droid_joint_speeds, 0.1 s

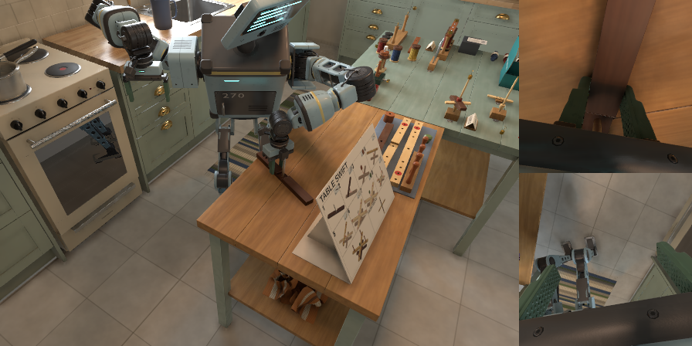R joints 26 127 31 116 132 -91 39, 386 -332 1066, 0 0 -100, 0 -100 0, 110. L joints 139 29 -115 114 -84 68 110, 454 112 795, 1 0 -100, -50 87 -1, 33. Torso joints 308. Base. Camera 1442 -34 1661, -74 6 -67, 6 100 3

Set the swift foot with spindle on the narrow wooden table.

[0.00, 0.00, 0.00, 0.00, 0.00, 0.00, 0.00, 0.00, -0.01, 0.02, 0.00, 0.01, 0.00, -0.01, -0.01, 0.55, 0.000, 0.000, 0.000, 0.00]
